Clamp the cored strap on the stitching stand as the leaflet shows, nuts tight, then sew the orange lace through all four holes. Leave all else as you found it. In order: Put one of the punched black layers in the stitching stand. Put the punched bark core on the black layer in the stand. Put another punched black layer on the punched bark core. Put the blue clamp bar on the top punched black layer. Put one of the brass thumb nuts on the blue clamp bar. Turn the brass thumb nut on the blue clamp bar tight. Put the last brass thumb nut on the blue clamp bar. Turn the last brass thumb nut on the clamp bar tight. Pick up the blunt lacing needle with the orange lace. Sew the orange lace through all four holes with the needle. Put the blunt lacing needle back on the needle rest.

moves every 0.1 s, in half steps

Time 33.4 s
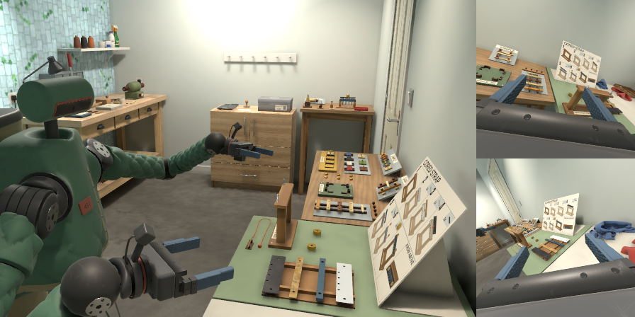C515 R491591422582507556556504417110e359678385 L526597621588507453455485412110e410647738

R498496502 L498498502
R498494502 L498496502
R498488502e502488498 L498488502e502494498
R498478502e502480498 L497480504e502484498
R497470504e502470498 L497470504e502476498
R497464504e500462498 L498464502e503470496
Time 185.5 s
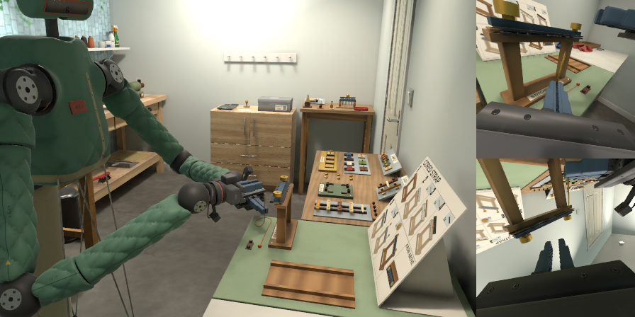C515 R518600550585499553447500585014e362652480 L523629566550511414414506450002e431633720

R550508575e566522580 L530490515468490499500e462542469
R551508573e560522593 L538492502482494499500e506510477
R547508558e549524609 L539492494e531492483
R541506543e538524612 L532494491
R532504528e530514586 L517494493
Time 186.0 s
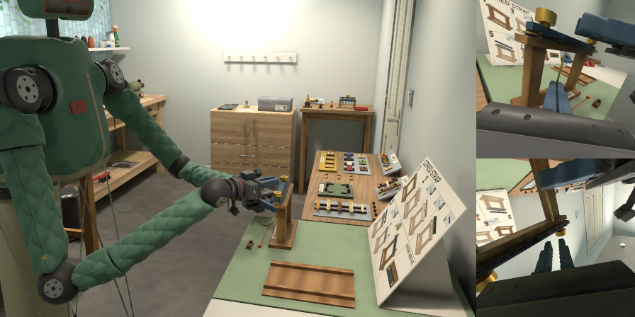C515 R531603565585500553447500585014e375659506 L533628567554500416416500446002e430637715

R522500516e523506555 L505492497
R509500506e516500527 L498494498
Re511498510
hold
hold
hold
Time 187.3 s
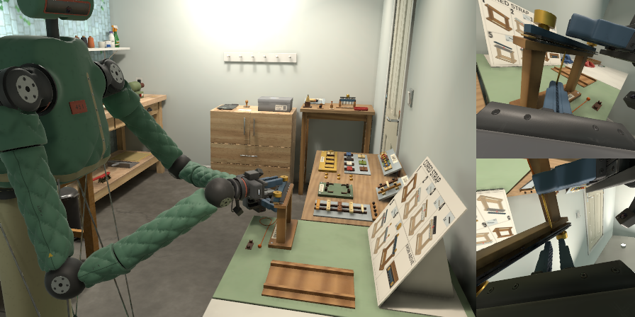C515 R534604567585500553447500585014e377660513 L533627565554500416416500446002e431637714

hold
L498494498
L499492496
L499488496
L498484498
L496484499
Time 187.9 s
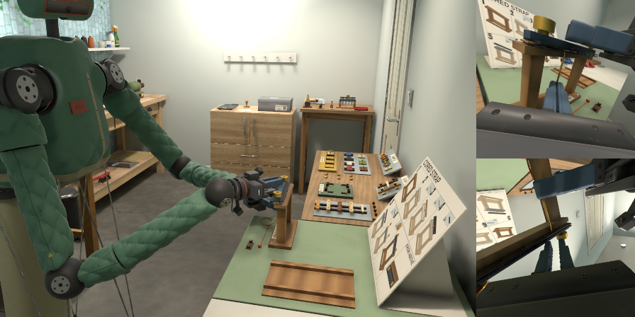C515 R534604567585500553447500585014e377660513 L534625565554500416416500446002e431637713

L496488499
L498492498
hold
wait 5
L496498499
hold
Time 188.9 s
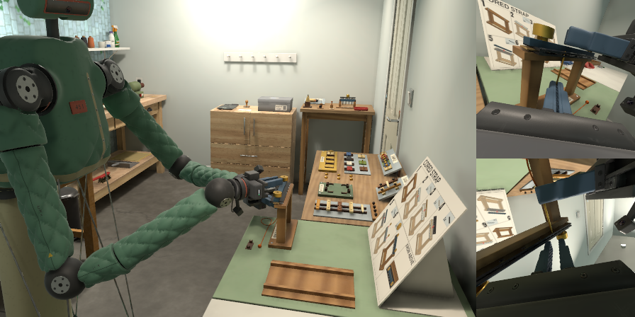C515 R534604567585500553447500585014e377660513 L534624565554500416416500446002e431637713

hold
L498496500
hold
L498492498
L496484497
L496474497
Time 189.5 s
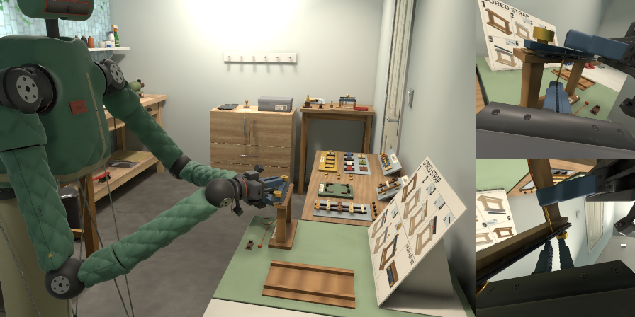C515 R534604567585500553447500585014e377660513 L534623565554500416416500446002e431637713

L496468499
L498466500
L498470498
L498480498
hold
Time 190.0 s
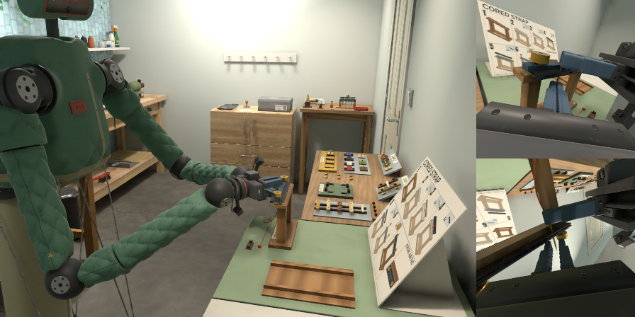C515 R534604567585500553447500585014e377660513 L534616565554500416416500446002e432637713

hold
R498496500500500500486
hold
hold
hold
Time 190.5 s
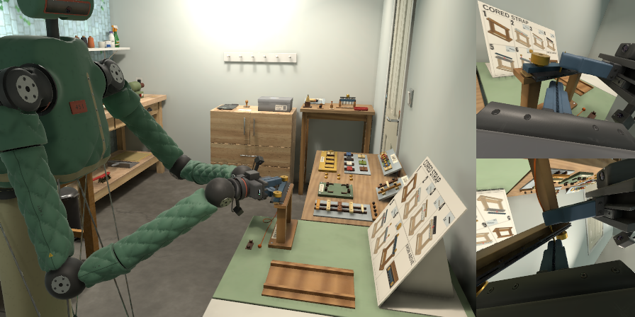C515 R534604567585500553447500585002e377660514 L534616565554500416416500446002e432637713

hold
hold
L496496499500500500510
hold
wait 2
R496490497e509500510 L493498505
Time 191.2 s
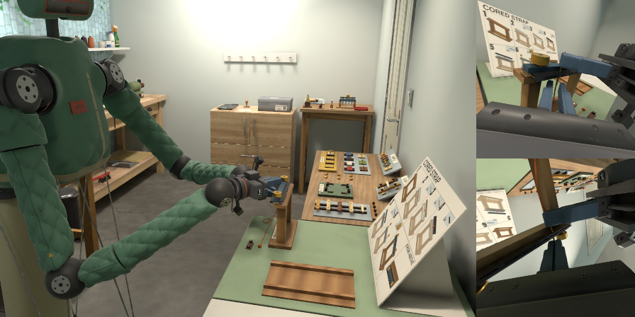C515 R534603567585500553447500585002e377660514 L534616566554500416416500446012e432637713

R496478497e512502536 L485498516
R498466500e519502546 L475494528500500500508
R498454502 L467488537
R496454499498500498500 L466474531
R494466497493500495500 L466456511
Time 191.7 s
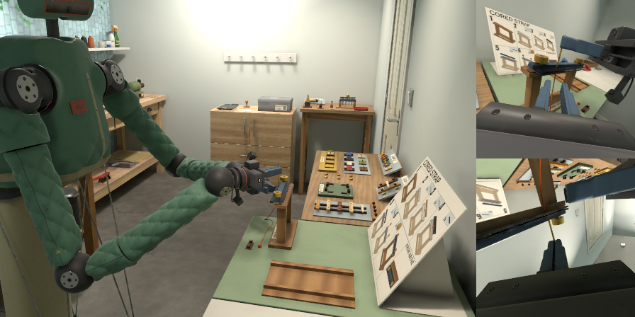C515 R534595567585500553447501585002e380661521 L528614573554500416416500446020e426637720

R492472497477504482500 L464442494e497506493
R487472496451506464500e507486432 L465440488
R480472499431508450500e506478402 L467438490
R478474498422508444500e504470389 L467440490
R475476502420508442500e506464390 L471446493
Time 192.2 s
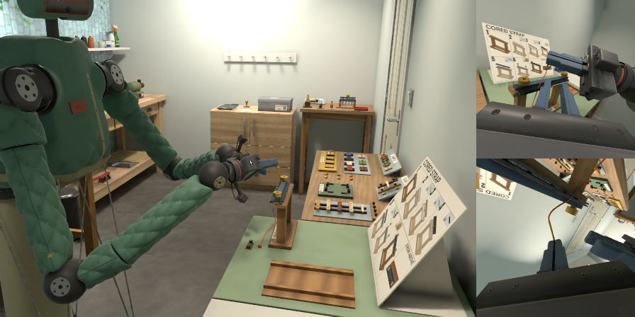C515 R530589567587495550462557573002e381657503 L519598571554500416416500446020e423640716

R475476502424508445500e505472420 L477460494
R476476500424508445500e498490465 L487474496
R477474502424508445500e497494481 L494486499
R477478502422508444500e498492477
R478482500420508442500e500486464
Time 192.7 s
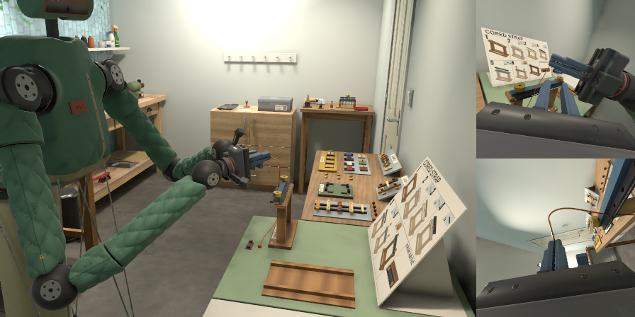C515 R524583568585485551514599506002e380653492 L516593571554500416416500446020e424641715

R480498497416508443500e502474441
R487524492413508449500e501464423
R494546489412508455500e499460421
R496558487412508457500e497466433
R498560486415508460500e493478456 L499498494
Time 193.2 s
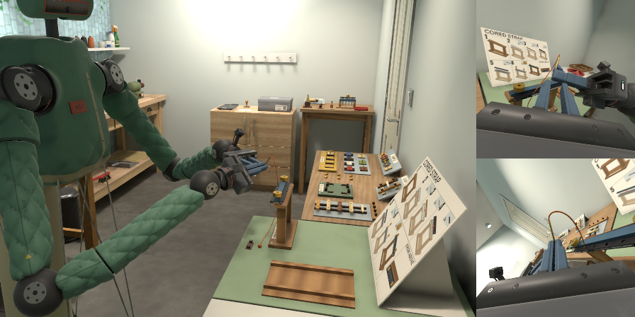C515 R522593565583490556550558436002e378646475 L516593571554500416416500446020e423641715

R500562486415508462500e490488472 L504496487
R500558486421508465500e490496488 L509496481
R500546490436508471500e490504500 L511498480
R497528493457504481500e495506505 L507498485
R496510497481502491500e501502504
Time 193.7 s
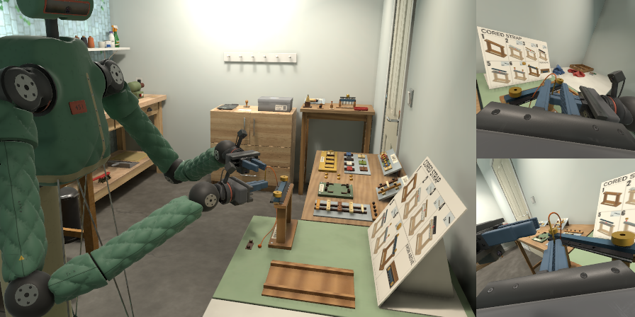C515 R522605562584500554554502416002e373646473 L519593566554500416416500446020e426642710

Re506498499
L498496500
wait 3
R498496500
hold
R500496502 L498498502
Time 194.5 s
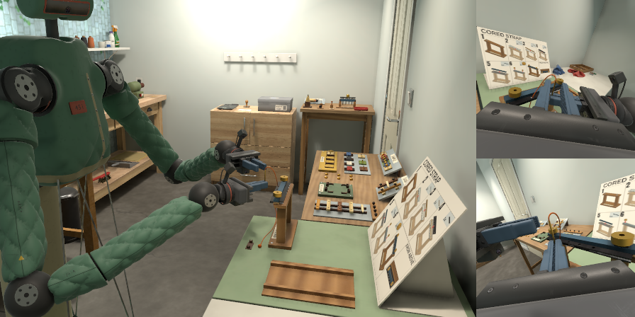C515 R522605562585500553553500415002e373646473 L519593566554500416416500446020e426642710

hold
hold
hold
L504498490
L510500479
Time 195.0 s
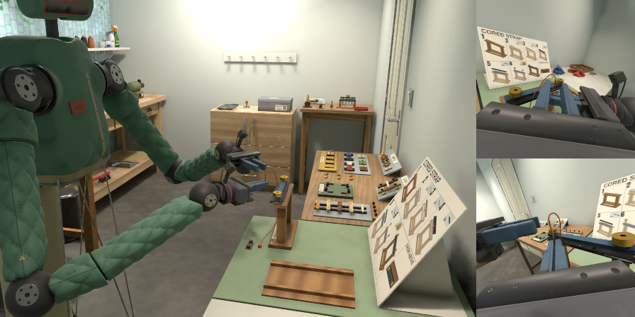C515 R523605563585500553553500415002e373646473 L519593566554500416416500446020e427642709

L512502474
L512502476
L507500485
hold
hold
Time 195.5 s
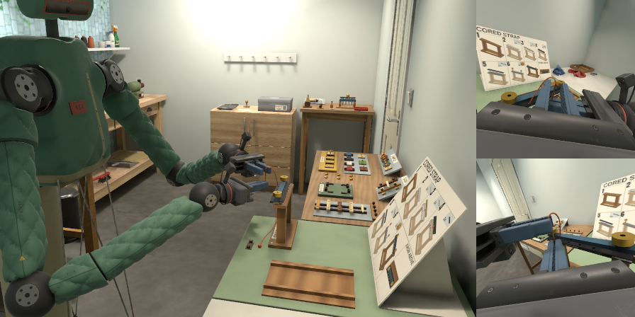C515 R523605562585500553553500415002e373646473 L522594561554500416416500446020e429643704

L498496502500500500480
hold
hold
hold
hold
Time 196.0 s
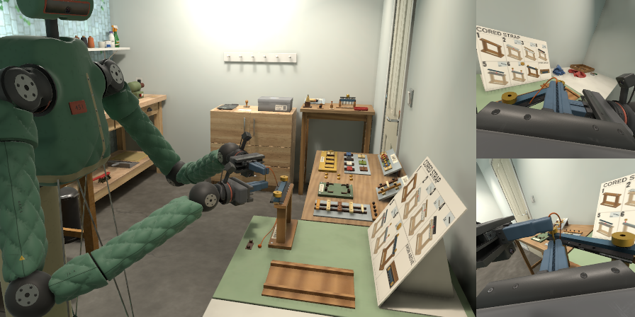C515 R523605562585500553553500415002e373646473 L522594561554500416416500446002e429643704

hold
R498496502500500500510
hold
hold
hold
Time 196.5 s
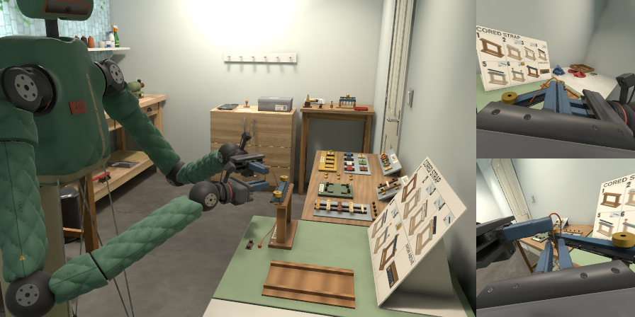C515 R523605563585500553553500415012e374647473 L522594561554500416416500446002e429643704

R492498497
R484500489
R485510481 L504496499
R496524477 L517494495
R512538478 L532492491
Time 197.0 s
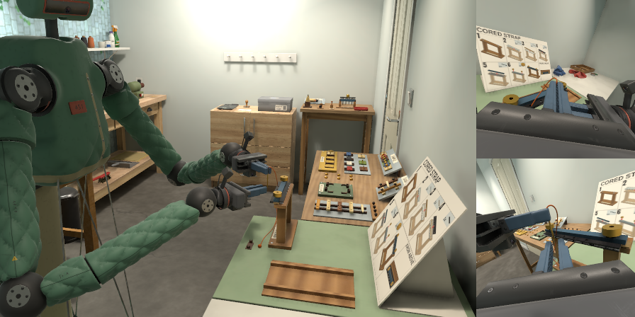C515 R521608559585500553553500415012e370645470 L524593561554500416416500446002e431642704

R525544482 L540492490
R532538493 L536496492
R535518508 L519498495
R534504518 L506498499
R527498521
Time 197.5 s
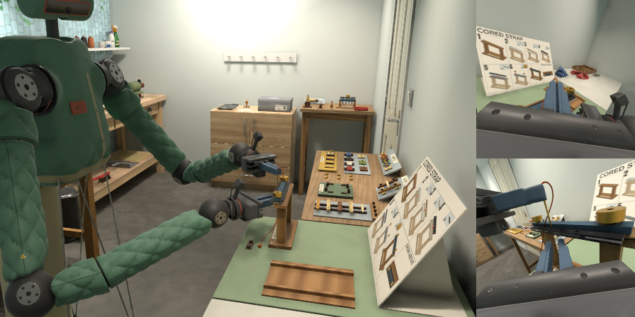C515 R530616559585500553553500415012e376644469 L532593559554500416416500446002e436639702

R516496515
R507496507
hold
hold
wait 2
L498502502
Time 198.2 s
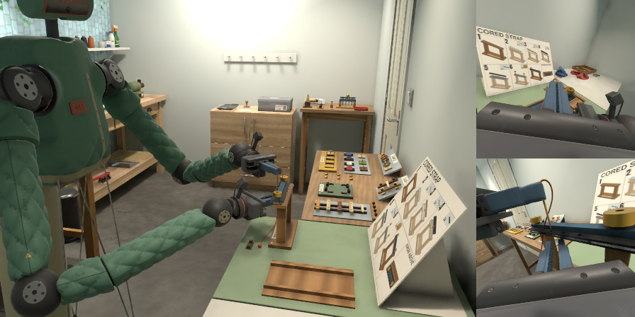C515 R532616560585500553553500415012e378644471 L532593559554500416416500446002e436639702

L498508502
L498512502
L498512500
hold
hold
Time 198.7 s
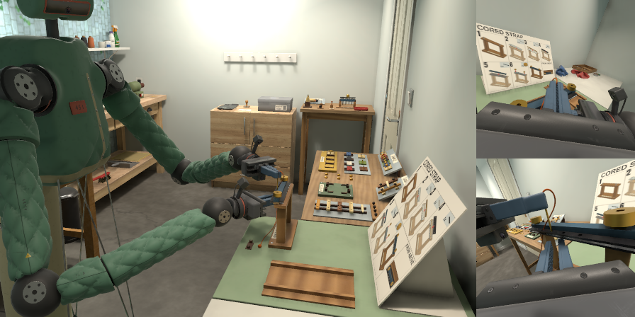C515 R532616560585500553553500415012e378644471 L532596559554500416416500446002e435640703

hold
L496504501e509490508
L496514501e507490509
L498522500e501496506
L498526500e500500502
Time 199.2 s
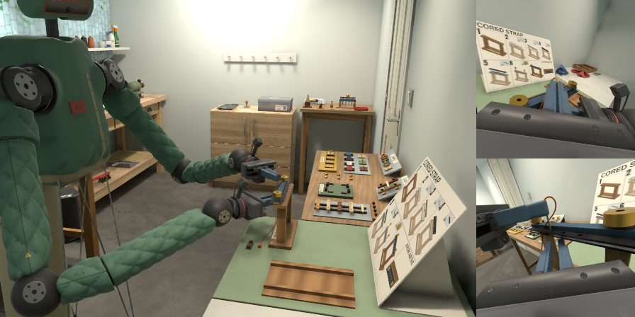C515 R532616560585500553553500415012e378644471 L532599559554500416416500446002e435639704

L498524500e499500504
R498496500 L496518499e502498502
L498508500e504496501
Le506496499
L498498502
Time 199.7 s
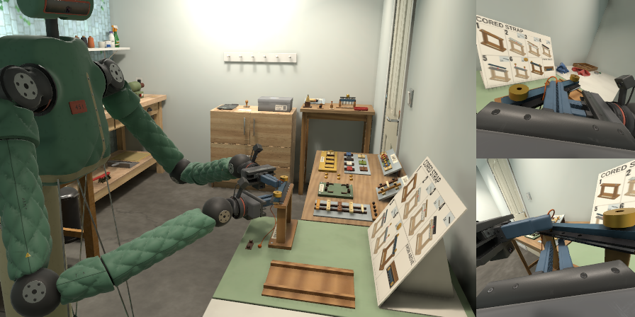C515 R532616560585500553553500415012e378644471 L532604559553500416416500447002e434640705

R498498500500500500488
hold
L498498500
hold
hold
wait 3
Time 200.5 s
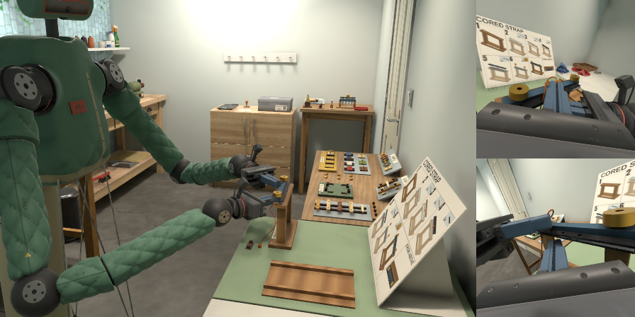C515 R532616560585500553553500415002e378644471 L532604559554500416416500446002e434640705

hold
hold
L498498500498500498510
hold
L498498500500500500500
hold
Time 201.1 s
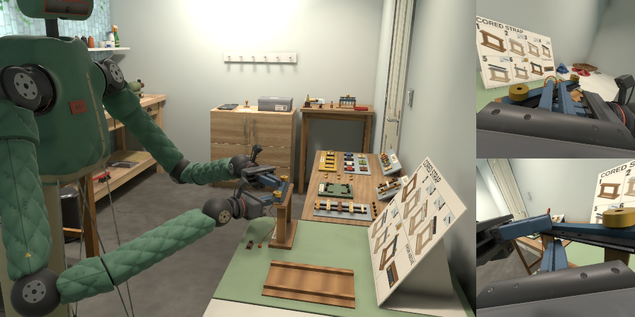C515 R532616560585500553553500415002e378644471 L532604559553500416416500447012e433640705

R498504502 L493498507
R498516502 L487498520
R498528502 L476500533500500500508
R498538502 L467504541
R494536501502500500500 L463518530
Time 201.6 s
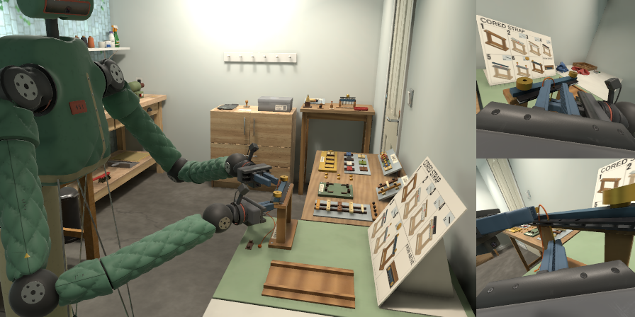C515 R532622560585500553553500415002e377644471 L528605565554500416416500446020e429640711

R488528500504500503500 L463534514
R472506497515500509500 L464548498
R448490493531500519500e459516503 L463556492
R434482493550500531500e440526518 L463554490e463524490
R436480495566500541500e436538544 L465554490e462522488
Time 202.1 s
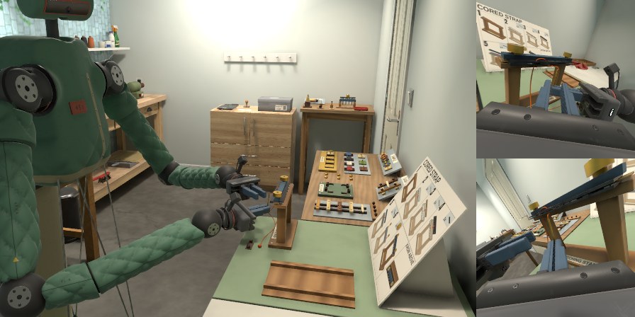C515 R525625559585500553552520417002e366649473 L519616566553500416416500447020e417645712

R442482496579500548500e434546570 L469546493e471516491
R444484497587500553500e432552590 L477536494e485510495
R446484497588500553500e434552607 L486520498e496504497
R446484497590500556500e435548623 Le504500499
R446486495586500555500e441540626
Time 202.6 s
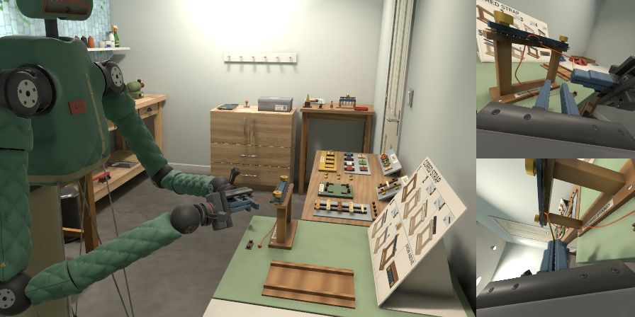C515 R509621558584500554524590462002e346662499 L513626565554500416416500446020e411648711

R446486493587500553500e448532629
R464486494587500553500e470524629
R494484497587500553500e507516631
R527484496586500555500e543510631
R549488496586500555500e570502627
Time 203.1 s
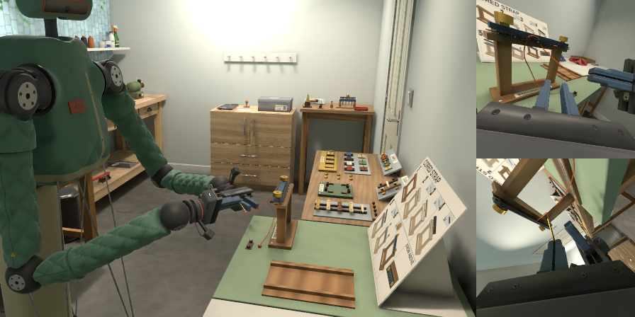C515 R503617557584500554471583547002e341668534 L513626565554500416416500446020e411648711

R559486498588500555500e585494624 L501498494
R559484498586500555500e582490582 L504496487
R553486497577500549500e568490530 L507496481
R541488495562500541500e552494492 L508496477
R527490494544500528500e537494498 L505496481
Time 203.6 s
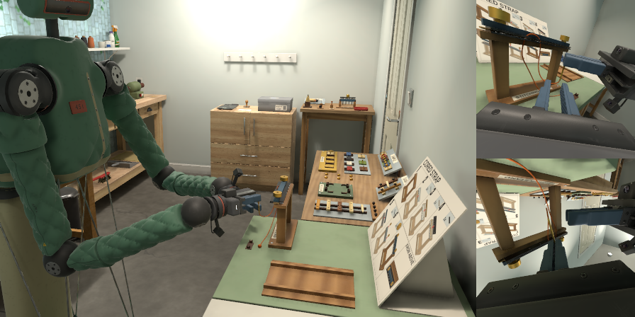C515 R518614557584500554447512584002e359666550 L516626561554500416416500446020e413649708

R512494498522500514500e521496506 L502496490
Re510498504
hold
hold
hold
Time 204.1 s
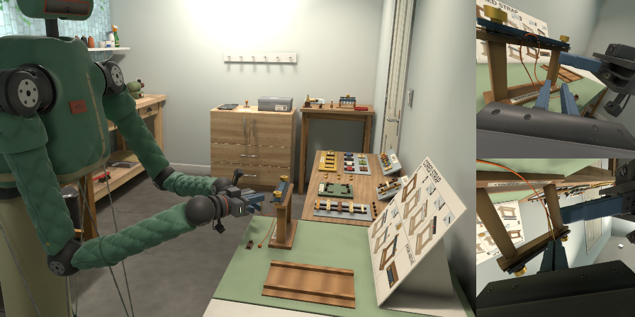C515 R520614557584500554446500584002e361666551 L516626561554500416416500446020e414649707

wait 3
R496498497 L498498498
hold
hold
R498496498 L496496497
hold
L501496494
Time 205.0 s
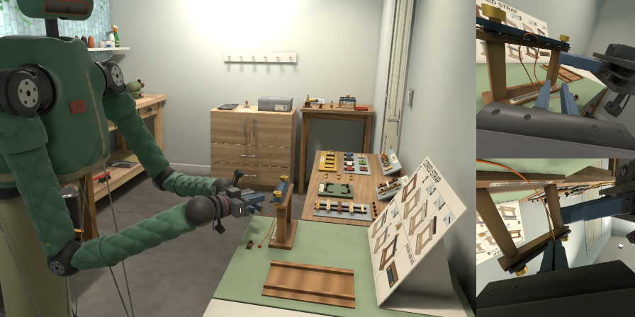C515 R520614556584500554446500584002e361666551 L516626560554500416416500446020e414649706

L507496485
L510496477
L512494474
L510492477
L504494488
